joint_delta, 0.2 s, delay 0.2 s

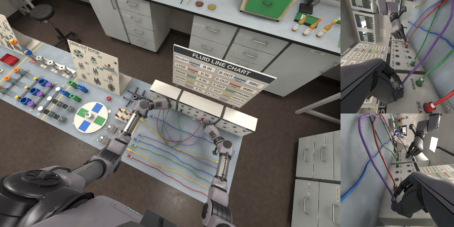R joints 7 -1 71 68 -42 -133, 547 -119 59, 75 6 -65, 13 96 24, 2, tips 14 35 124, 21 59 125, 5 45 63, -12 43 56, -28 40 51. L joints 6 8 85 65 -47 -116, 562 207 124, 74 -3 -67, -16 96 -22, 3, tips 13 -33 124, 21 -57 125, 5 -45 62, -12 -43 55, -28 -40 51. Torso joints 777. Base. Camera 211 23 924, 33 15 -93, 42 -91 0

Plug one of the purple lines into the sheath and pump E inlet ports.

R500500500500500500499t503513496i499487495m500500500r500500500l500500500 L493501513497497507504t500504500i500497500m500500500r500500500l500500500
